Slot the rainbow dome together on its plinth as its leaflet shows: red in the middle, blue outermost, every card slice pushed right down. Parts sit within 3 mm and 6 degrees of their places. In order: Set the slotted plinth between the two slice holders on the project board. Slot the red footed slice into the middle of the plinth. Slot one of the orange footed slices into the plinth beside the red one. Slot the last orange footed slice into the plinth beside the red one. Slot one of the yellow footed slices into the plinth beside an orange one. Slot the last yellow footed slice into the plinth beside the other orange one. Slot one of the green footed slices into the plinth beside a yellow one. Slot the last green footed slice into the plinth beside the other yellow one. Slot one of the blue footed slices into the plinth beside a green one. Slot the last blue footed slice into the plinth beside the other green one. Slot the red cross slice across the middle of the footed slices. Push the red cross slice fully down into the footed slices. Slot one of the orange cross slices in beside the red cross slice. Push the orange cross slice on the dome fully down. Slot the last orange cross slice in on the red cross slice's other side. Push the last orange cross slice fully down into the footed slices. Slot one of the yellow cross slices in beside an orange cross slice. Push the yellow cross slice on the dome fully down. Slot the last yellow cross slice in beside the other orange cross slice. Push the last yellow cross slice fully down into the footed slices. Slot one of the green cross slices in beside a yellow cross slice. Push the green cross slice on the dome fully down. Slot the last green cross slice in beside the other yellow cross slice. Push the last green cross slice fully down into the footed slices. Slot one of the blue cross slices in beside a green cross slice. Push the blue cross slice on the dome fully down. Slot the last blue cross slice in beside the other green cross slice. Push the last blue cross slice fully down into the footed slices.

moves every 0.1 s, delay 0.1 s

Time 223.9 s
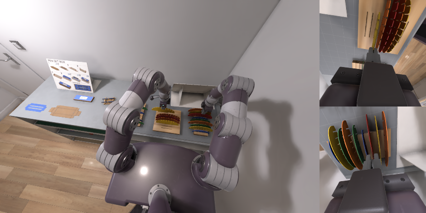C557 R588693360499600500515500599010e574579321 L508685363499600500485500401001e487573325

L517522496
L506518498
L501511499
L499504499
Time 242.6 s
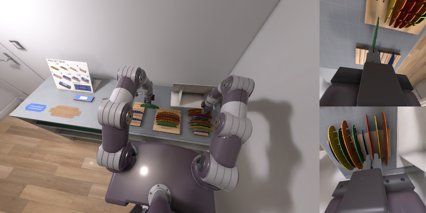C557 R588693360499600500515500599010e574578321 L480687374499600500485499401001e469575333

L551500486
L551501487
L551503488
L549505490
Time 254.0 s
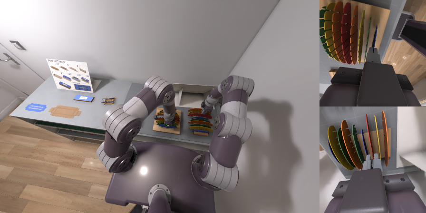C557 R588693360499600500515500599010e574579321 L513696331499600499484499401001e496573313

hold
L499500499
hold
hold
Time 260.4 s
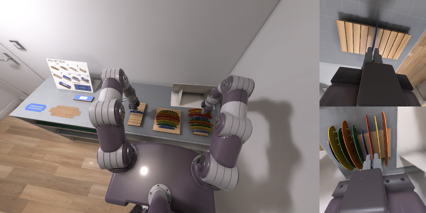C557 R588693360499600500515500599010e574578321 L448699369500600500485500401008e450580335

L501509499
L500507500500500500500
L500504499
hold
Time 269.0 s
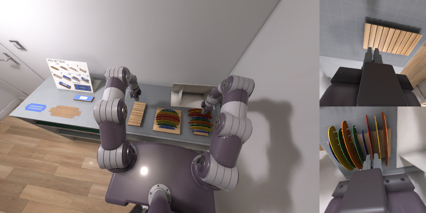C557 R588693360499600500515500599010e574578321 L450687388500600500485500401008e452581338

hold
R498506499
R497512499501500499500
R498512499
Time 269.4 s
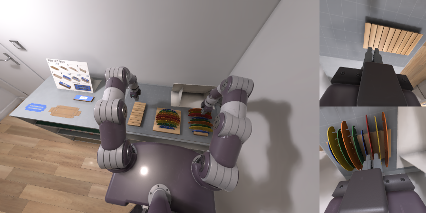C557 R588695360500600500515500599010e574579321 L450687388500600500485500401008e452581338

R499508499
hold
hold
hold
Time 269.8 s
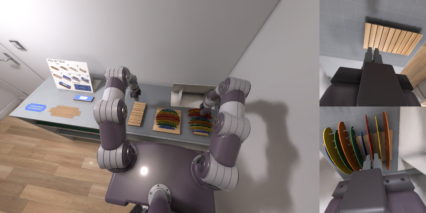C557 R587698359500600500515499599010e574582322 L450687388500600500485500401008e452581338

R500499499500500500490
hold
hold
hold
R500495499
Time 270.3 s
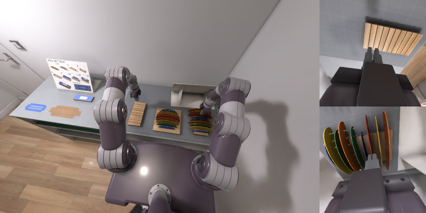C557 R587698360500600500515500599002e574582323 L450687388500600500485500401008e452581338

R500487499
R497475499
R492462500
R484455500500503500500
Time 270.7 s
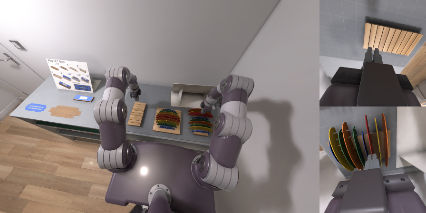C557 R587691360500600501515499599001e573578321 L450687388500600500485500401008e452581338

R475455500500507500500
R466465498500514500500
R459479496499522500500
R456490494499528501500
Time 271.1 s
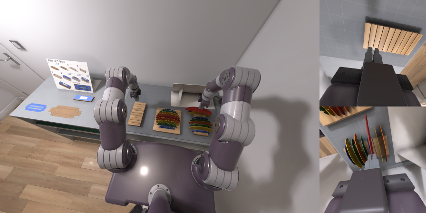C557 R575674360501600501530498595001e565564316 L450687388500600500485500401008e452581338

R455496493500531501500
R455499493500531501500
R455499493500531500500
R455500492500531500500
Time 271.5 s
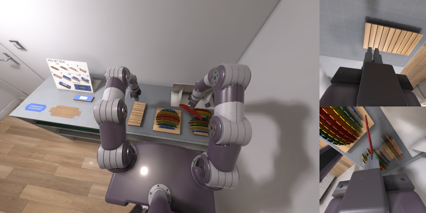C557 R556673358501600501568499573001e554560314 L450687388500600500485500401008e452581338

R456500493500531501500
R455500493500531501500
R455499493500531501500
R456499493500531501500
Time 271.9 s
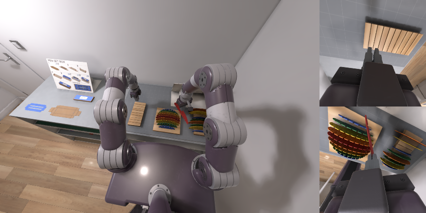C557 R537673355501600501593499536001e543559313 L450687388500600500485500401008e452581338

R456500493500531501500
R461501493500528501500
R469503494500522501500
R479504496500515501500
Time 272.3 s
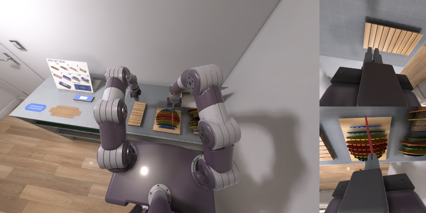C557 R520673353501600500600499495001e533560312 L450687388500600500485500401008e453581338

R489504498500508501500
R496503499501503501500
hold
hold
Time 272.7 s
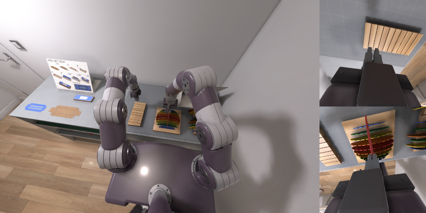C557 R516675353500600500599500484001e529562312 L450687388500600500485500401008e453581338

hold
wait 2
R502499498
hold
hold
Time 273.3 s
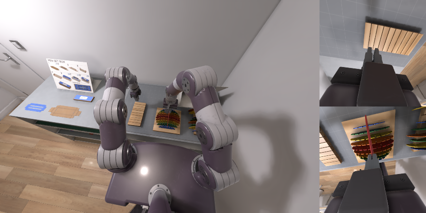C557 R516675352500600501599500485001e529562312 L450687388500600500485500401008e453581338

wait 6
R500501499500501500500
R498504498500501501500
R499506498
R500508499
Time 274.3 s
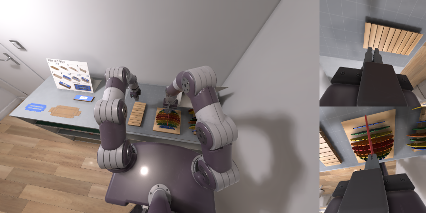C557 R515676352500600500599501484001e529562312 L450687388500600500485500401008e452581338

R501510499
R501511498
R501511499
R500511499
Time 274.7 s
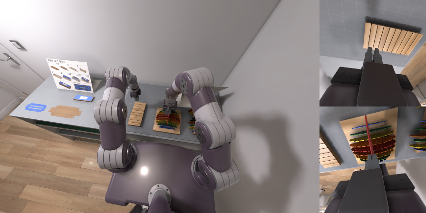C557 R515680352499600500599501484001e529565314 L450687388500600500485500401008e452581338

R501511499
R501511498
R501511499
R500511499
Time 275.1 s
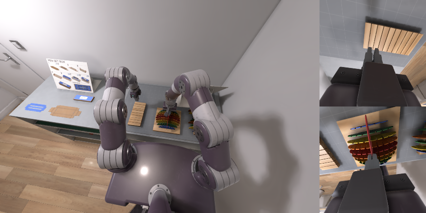C557 R515685352499600500599501484001e528569316 L450687388500600500485500401008e453581338

R501511498
R501510498
R501508499
R501506499
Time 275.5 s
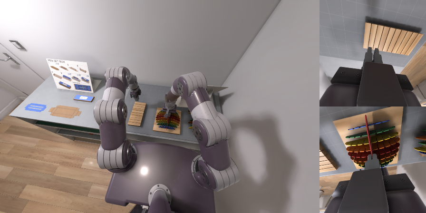C557 R515690352499600500599501484001e527572318 L450687388500600500485500401008e453581338

R500503499
hold
R501499499
hold
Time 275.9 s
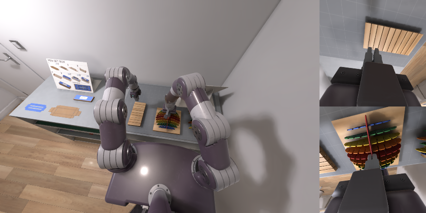C557 R515692352499600500599501484001e527574319 L450687388500600500485500401008e452581338

hold
R501499499500500500510
R500499499500500500508
hold
R501495498
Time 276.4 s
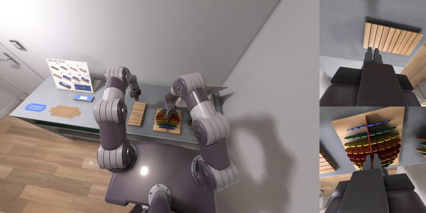C557 R515692352499600500599501484009e527574319 L450687388500600500485500401008e452581338

R502491498
R507494498
R511499498
R508503498
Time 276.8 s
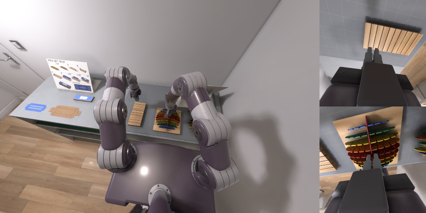C557 R516690352499600501599501484009e528572318 L450687388500600500485500401008e453581338

R504505499
R501505499
R501504498
hold
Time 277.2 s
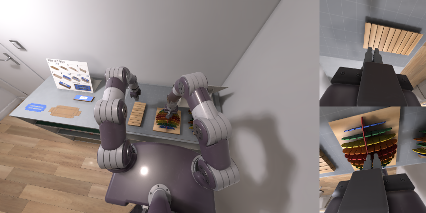C557 R518692352499600500599501484009e529573319 L450687388500600500485500401008e452581338

R501501498
hold
hold
R501493498
R502487498
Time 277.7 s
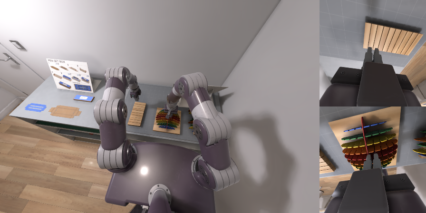C557 R518693352499600501599501484009e529574319 L450687388500600500485500401008e452581338

R507486498500495500500
R514489497500488500500
R524494495500480500500
R532498494500474500500
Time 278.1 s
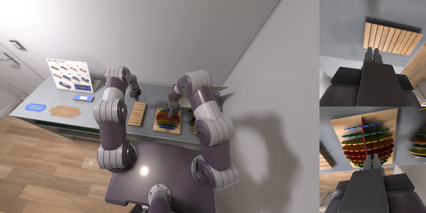C557 R521688351499600500600501492009e531569317 L450687388500600500485500401008e453581338

R535499494499471500500
R536499494500470500500
R537499493500469499500
R537500492500469499500
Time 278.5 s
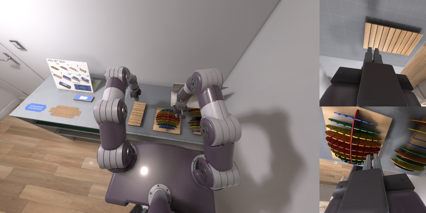C557 R535687349499600500595501532009e540567318 L450687388500600500485500401008e452581338

R536499494500469499500
R536499494500469500500
R536499494500470500500
R538500493500469499500
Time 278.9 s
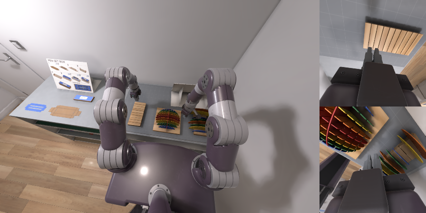C557 R550687347499600500571501570009e550566317 L450687388500600500485500401008e452581338

R539501493500469499500
R541503493500471499500
R545508492500476499500
R546512492500482499500
